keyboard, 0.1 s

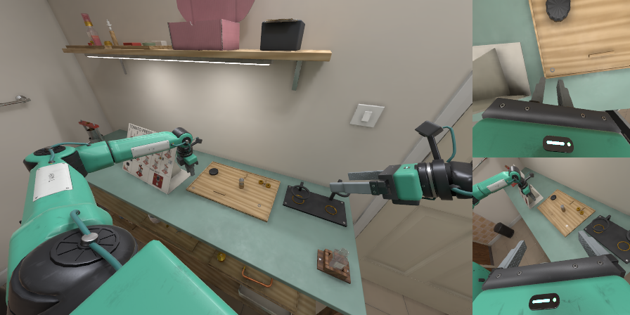R 269 273 279, -60 58 56, 78 25 57, 110. L -235 534 615, -1 100 7, 72 5 -70, 24. Base. Camera 658, 0 58 81, 100 0 0

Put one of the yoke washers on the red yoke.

L> f9 s1 k1 e4
